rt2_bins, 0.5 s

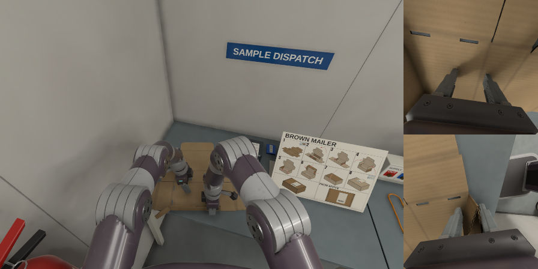R 427 -25 29, -1 -1 -100, -100 -4 1, 40. L 547 93 17, 0 -23 -97, 100 -1 0, 60. Base. Camera 20 3 877, 72 3 -69, 4 -100 0

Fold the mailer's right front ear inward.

0 130 130 128 130 128 128 174 128 128 128 128 128 128 92 128 128 128
